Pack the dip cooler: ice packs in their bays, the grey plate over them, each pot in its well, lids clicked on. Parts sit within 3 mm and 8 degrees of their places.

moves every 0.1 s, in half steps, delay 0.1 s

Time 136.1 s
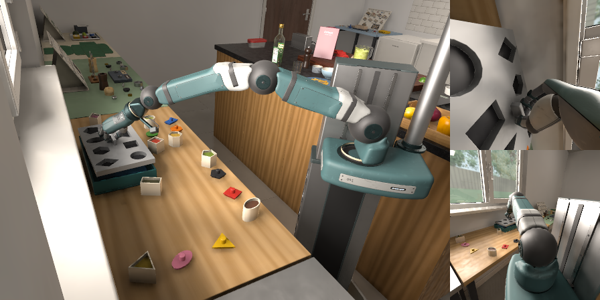C529 R409636507469579553413499451007t515535624i524557625m507557625e533568482

R503500500494506502500
R503498500494506502500t501516495
hold
hold
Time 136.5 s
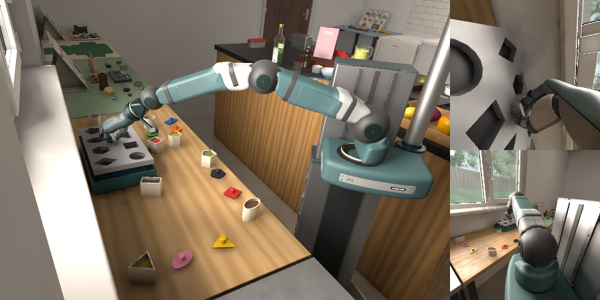C529 R409636507470581551411496454007t515535624i524557625m507557625e533568483

R500498500
hold
hold
hold
hold
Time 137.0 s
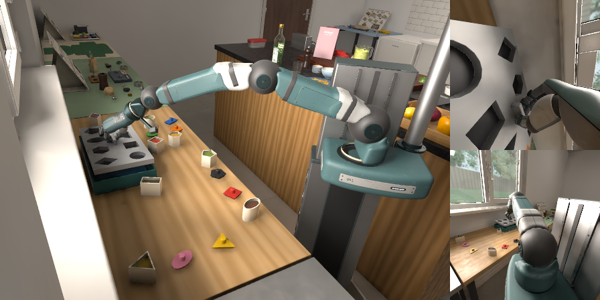C529 R409636508470581551411496455007t514535624i524557625m507558625e533568483

R500506500497502500500
R500514500
R500516500
R500516500
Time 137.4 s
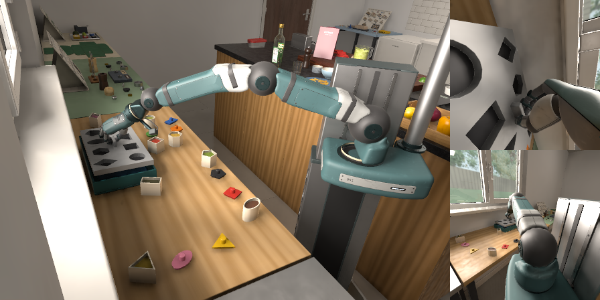C529 R409638508471582550411496455007t514535624i524557625m507558625e533569483

R502518499
R502522499
R500522500
R500520500
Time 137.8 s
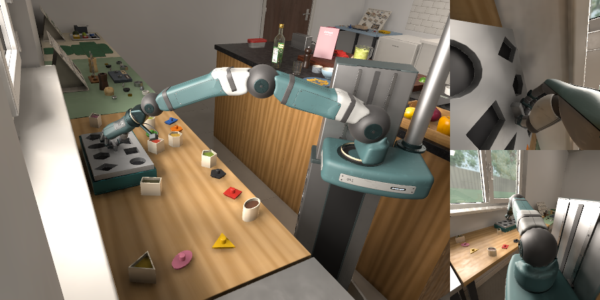C529 R409643508471582550411496455007t514535624i524557625m507558625e532571483

R500512500
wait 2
R501502502t500508498i499496499m499496499
Rt501500500i500500501m500499500
Rt500498500i500502500m500502500
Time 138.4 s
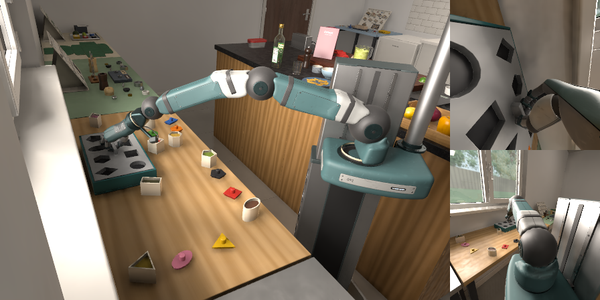C529 R409645508471581550411496455008t514535624i524558625m507558625e531573483

R500502500t500496500i500504500m500504500
Rt500494499i500507499m500506499
Rt501495500i500507500m500505500
Rt501497500i500506500
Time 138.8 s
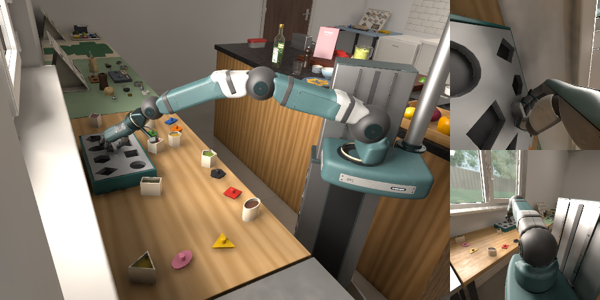C529 R409645508471582550411496455017t514530624i524562625m507563625e531573483

Ri500504500
hold
Ri501500500
R500488500i500498500
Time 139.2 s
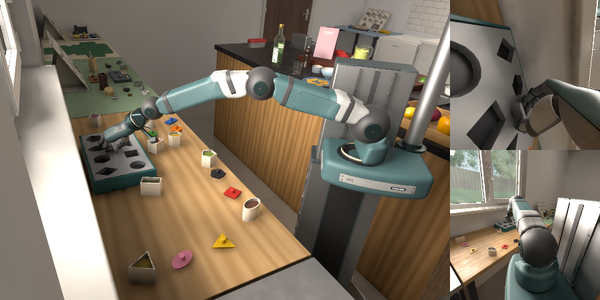C529 R409645508471582550411496455023t515528624i524567625m507565625e531573483

R500466500
R508452481497500500500
R524454446492498496500
R535466418490498493500t500488500i500512500m500513500
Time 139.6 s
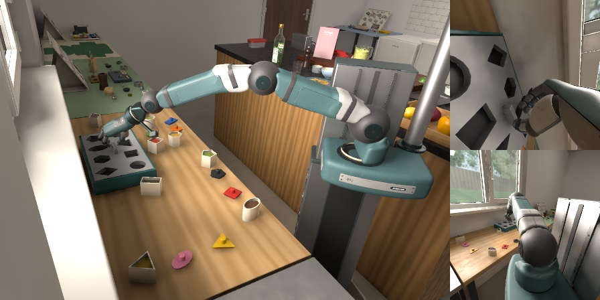C529 R410638505471582549411495455022t515528624i524565625m507565625e533569482

R542484403488496491500t500481500i500519500m500519500
R544498399488496491500i500516500
R543504394487498492500t500491500
R543506394486498491500
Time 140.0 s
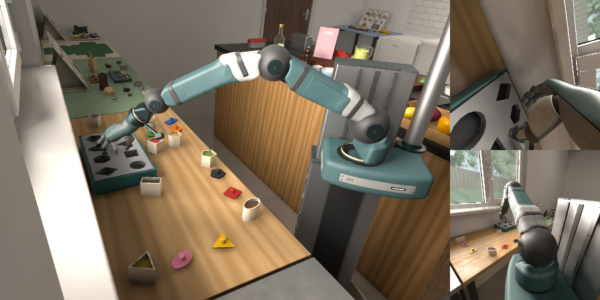C529 R419635484474588541412496453056t515511624i524582625m507583625e537556475

R543506394487498490500
R541504396488496491500
R541504396488498491500
R543504394487498490500
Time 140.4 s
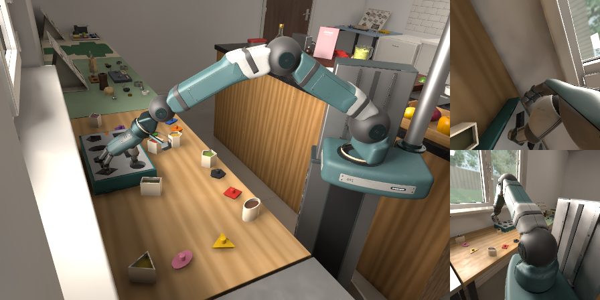C529 R428637461479592532412497452059t515510624i524583625m507584625e541549466

R543504394487498490500
R543506394488498491500
R543506394488498491500
R543506394488500491500
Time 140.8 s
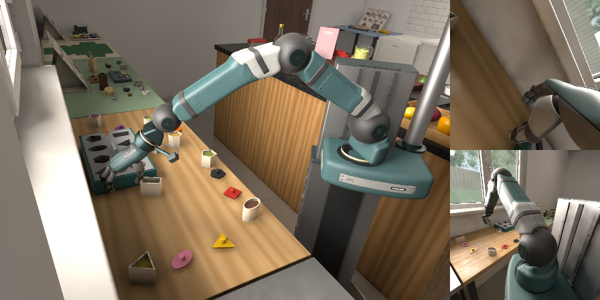C529 R437638439485596523413498451059t515510624i524583625m507584625e545545458

R543506394487500492500
R543504394487500492500
R543504394487500490500
R544506393487500490500
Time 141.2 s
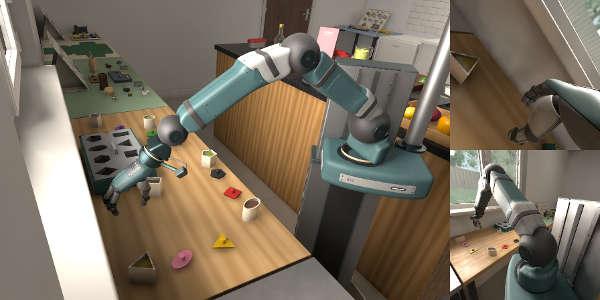C529 R446639416490599514413498451059t515510624i524583625m507584625e547544450

R543506394488500491500
R544506396487502492500
R542508397487502492500
R538512411490502493500
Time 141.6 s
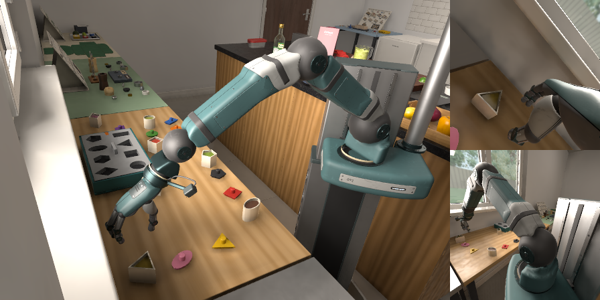C529 R455641394497600505412499452059t515510624i524583625m507584625e550544442

R526518435494502495500
R517516462495500496500
R508506484497500500500
hold
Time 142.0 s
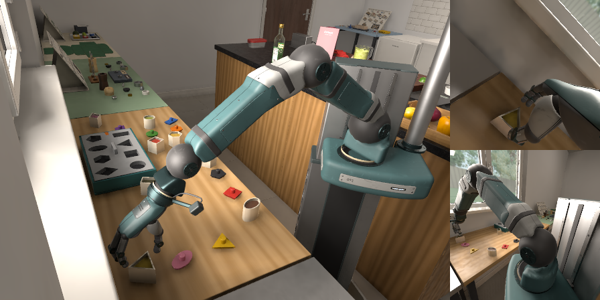C529 R460644382500600500412500452059t515510624i524583625m507584625e551547436

hold
hold
hold
R500516500
R497534500t500506500i500495500m500495500
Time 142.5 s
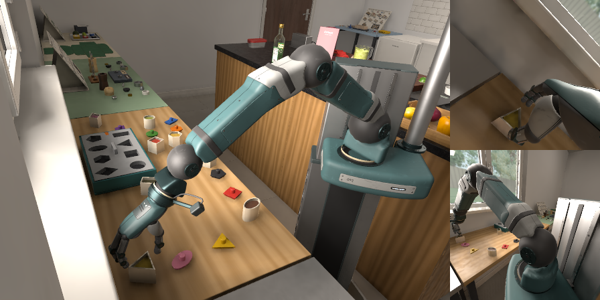C529 R460644382500600500412500452059t515510624i524583625m507584625e551547436

R497540500
R500534500i500495500m500495500
R501520502t500504500i500495500m500495500
R500508500t500504500i500495500m500495500
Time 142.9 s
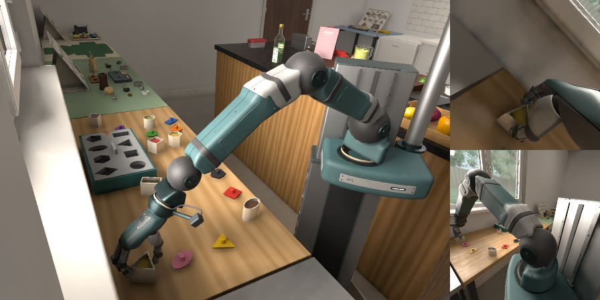C529 R460652382500600500412500452048t515515624i524578625m507579625e549551434

Rt500504500i500495500m500495500
Rt500499500i500495500m500495500
Ri500501500m500494500
Rm500494500
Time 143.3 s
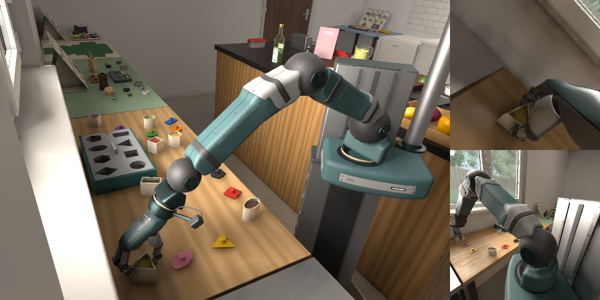C529 R459652382500600500412500452043t515515625i524573625m507574626e548551434

Ri500502500m500494500
R501498502t500504500i500498500m500498499
R500482510500502500500t501510499i499494499m500497498
R499464521t501516498i499492499m500495498
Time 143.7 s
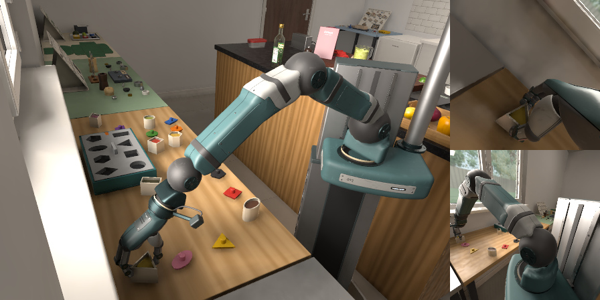C529 R460652382500600500412500453042t515515625i524575625m507570626e548551434

R497446545500506500500t501517497i499491499m499493498
R495438566500510500500t501517497i499491499m499492498
R493436580500514500500i499491498m500491497
R494438588502514499500t500516497i499491498
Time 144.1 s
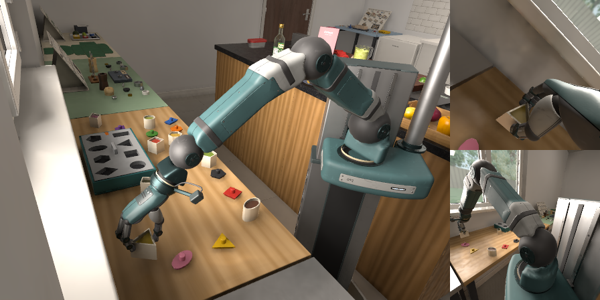C529 R459640393499600500409499458038t516518624i524572625m506570625e552543440

R492440592502514499500
R492442592502514499500
R492444592500516500500
R493444593500516500500
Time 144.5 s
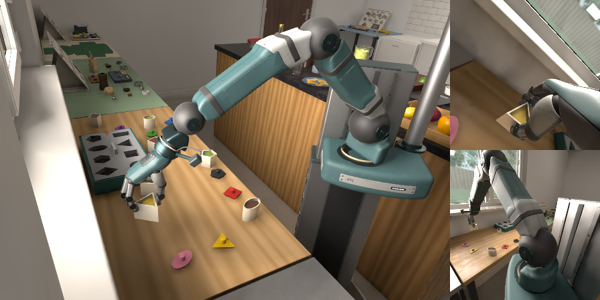C529 R458627412500600500405500468037t515518624i525572625m506569625e557534449

R491442594502516499500
R490442593502516499500
R490444593502516499500
R493444593502516499500
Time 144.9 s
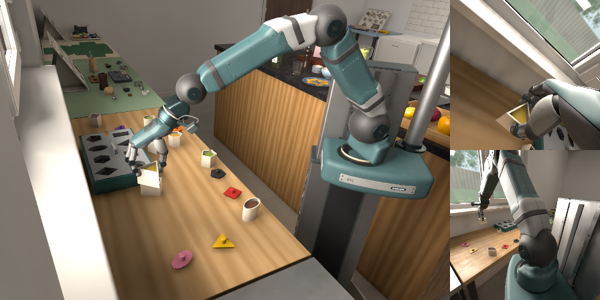C529 R456615431500600500402500479037t515518624i525572625m506569625e562528457

R493442593500516500500
R491442594500516500500
R492444592502516499500
R491446587502514499500
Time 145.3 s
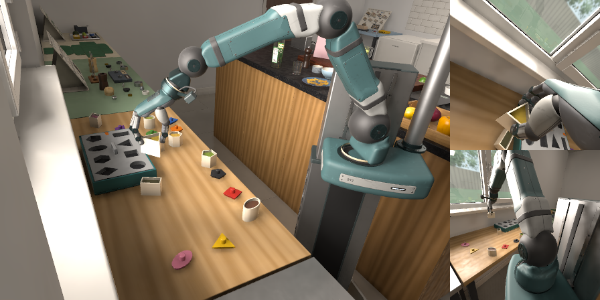C529 R455603451500600500400500491037t515518624i525572625m506569625e567524464

R495458569500512500500
R496472548501508502500
R498486527
hold
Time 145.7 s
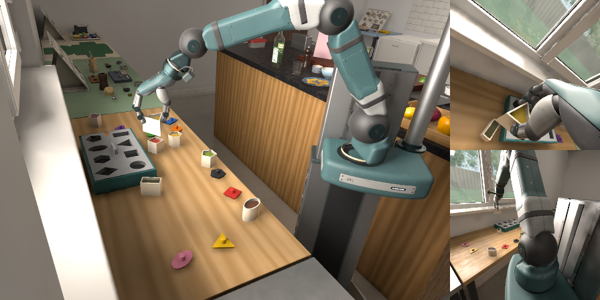C529 R454595463500600500400500499037t515518624i525572625m506569625e569522468

hold
hold
B500500501
B497500509
B493500523
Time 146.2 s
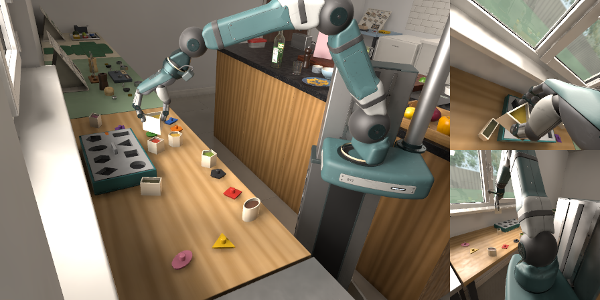C529 R454595464500600500400500499037t515518624i525572625m506569625e569522469

R502498499 B488500539
B484499553
R502500499 B481499563
R502500499 B479499568
